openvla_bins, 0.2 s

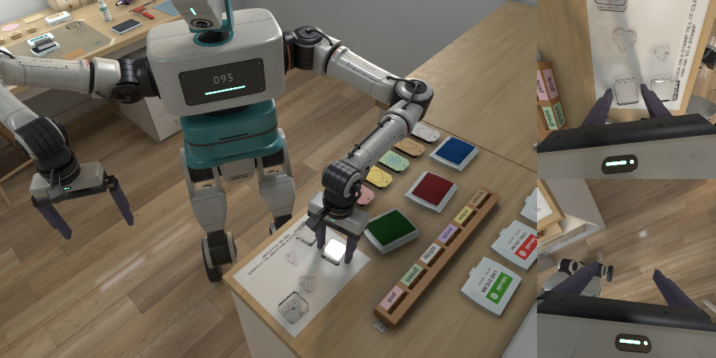R -383 104 862, 8 68 73, -97 21 -10, 128. L 164 176 946, 8 68 73, -80 -39 45, 65. Base. Camera 834, -8 -68 -73

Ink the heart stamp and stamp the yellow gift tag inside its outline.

128 128 128 128 128 128 255 128 128 127 128 127 127 81 128 128 128
